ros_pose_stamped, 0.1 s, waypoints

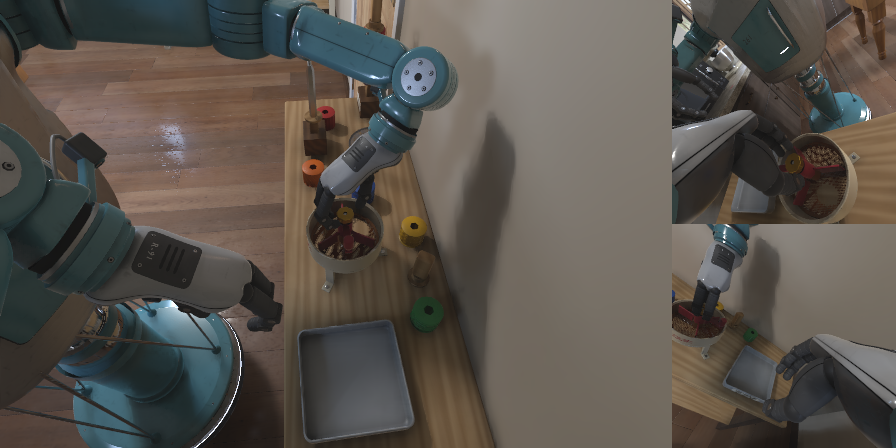R 438 -68 243, 0 0 -100, 100 0 0, 41, tips 15 17 124, 24 72 125, 7 72 125. L 535 150 143, 0 0 -100, 77 64 0, 37, tips 15 -19 125, 24 -70 125, 6 -71 125. Base. Camera 562 -191 586, -7 58 -81, 99 11 -1
right_pose: {position: {x: 0.4381, y: -0.0681, z: 0.2432}, orientation: {x: 0.707, y: 0.707, z: 0.000, w: 0.000}}
right_gripper: {position: 0.0406}
right_thumb: {thumb_x: 0.0153, thumb_y: 0.0166, thumb_z: 0.1242}
right_index: {index_x: 0.0237, index_y: 0.0721, index_z: 0.1252}
right_middle: {middle_x: 0.0065, middle_y: 0.0722, middle_z: 0.1249}
left_pose: {position: {x: 0.5351, y: 0.1501, z: 0.1428}, orientation: {x: 0.423, y: 0.906, z: -0.002, w: 0.000}}
left_gripper: {position: 0.0371}
left_thumb: {thumb_x: 0.0153, thumb_y: -0.0188, thumb_z: 0.1245}
left_index: {index_x: 0.0239, index_y: -0.0703, index_z: 0.1254}
left_middle: {middle_x: 0.0059, middle_y: -0.0715, middle_z: 0.1254}
base: {forward: 0.0000, left: 0.0000, turn_left: 0.000}

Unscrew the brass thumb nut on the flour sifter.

right_pose: {position: {x: 0.4381, y: -0.0681, z: 0.2431}, orientation: {x: 0.707, y: 0.707, z: 0.000, w: 0.000}}
right_gripper: {position: 0.0244}
right_thumb: {thumb_x: 0.0163, thumb_y: 0.0316, thumb_z: 0.1217}
right_index: {index_x: 0.0234, index_y: 0.0659, index_z: 0.1239}
right_middle: {middle_x: 0.0066, middle_y: 0.0660, middle_z: 0.1234}
left_pose: {position: {x: 0.5354, y: 0.1507, z: 0.1344}, orientation: {x: 0.422, y: 0.907, z: -0.001, w: 0.001}}
left_gripper: {position: 0.0215}
left_thumb: {thumb_x: 0.0155, thumb_y: -0.0326, thumb_z: 0.1221}
left_index: {index_x: 0.0227, index_y: -0.0644, index_z: 0.1239}
left_middle: {middle_x: 0.0059, middle_y: -0.0646, middle_z: 0.1237}
base: {forward: 0.0002, left: 0.0001, turn_left: 0.000}
